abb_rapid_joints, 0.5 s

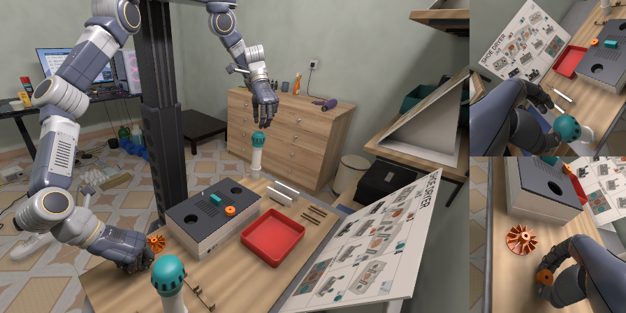R joints 65 49 -77 32 99 -65 -104, 459 -437 27, 0 0 -100, 57 82 0, 18, tips 15 28 125, 24 60 126, 6 63 125, -10 43 56, -22 42 51. L joints 58 36 -90 121 24 -81 25, 410 88 251, 0 0 -100, -91 42 0, 36, tips 15 -21 125, 24 -72 125, 6 -72 126, -10 -41 66, -22 -39 59. Torso joints 763. Base. Camera 864 -536 529, -59 65 -48, 73 69 4
T_ROB_R: MoveAbsJ [64.6,49.3,-77.3,31.7,98.6,-64.6,-103.5], vmax, fine, tool0;
T_ROB_R: g_MoveTo 18.5;
T_ROB_R: Set_thumb [15.2,28.1,124.5];
T_ROB_R: Set_index [24.2,60.3,125.7];
T_ROB_R: Set_middle [6.3,62.9,124.9];
T_ROB_R: Set_ring [-9.8,42.7,55.8];
T_ROB_R: Set_little [-22.1,41.8,50.8];
T_ROB_L: MoveAbsJ [57.6,35.6,-90.3,120.9,23.8,-80.9,24.8], vmax, fine, tool0;
T_ROB_L: g_MoveTo 35.7;
T_ROB_L: Set_thumb [14.7,-21.4,124.6];
T_ROB_L: Set_index [23.7,-71.9,125.2];
T_ROB_L: Set_middle [6.1,-72.2,125.6];
T_ROB_L: Set_ring [-9.7,-40.6,66.2];
T_ROB_L: Set_little [-21.5,-39.4,59.4];
Set_torso [763.5];
Set_base [0.0,0.0,0.0];

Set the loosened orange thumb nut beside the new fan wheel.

T_ROB_R: MoveAbsJ [64.6,49.4,-77.3,32.0,98.5,-64.7,-103.3], vmax, fine, tool0;
T_ROB_R: g_MoveTo 22.5;
T_ROB_R: Set_thumb [15.1,25.4,124.8];
T_ROB_R: Set_index [23.9,62.7,126.0];
T_ROB_R: Set_middle [6.5,65.2,125.1];
T_ROB_R: Set_ring [-9.9,42.1,56.3];
T_ROB_R: Set_little [-21.6,41.5,51.1];
T_ROB_L: g_MoveTo 35.4;
T_ROB_L: Set_thumb [14.6,-21.3,124.3];
T_ROB_L: Set_index [23.9,-71.5,125.3];
T_ROB_L: Set_middle [6.2,-71.6,125.1];
T_ROB_L: Set_ring [-9.7,-40.6,66.3];
T_ROB_L: Set_little [-21.4,-39.2,59.2];
Set_base [-0.1,0.1,0.0];
